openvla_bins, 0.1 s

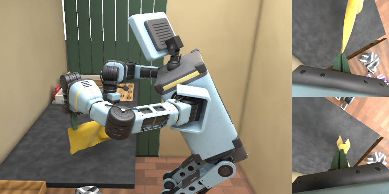R -180 89 1333, -9 96 27, 67 26 -69, 2. L -313 130 1210, -2 93 36, 69 28 -67, 2. Base. Camera 1569, 3 -93 -36

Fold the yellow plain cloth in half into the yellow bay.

128 128 128 128 128 128 5 128 128 128 128 128 128 7 138 118 123
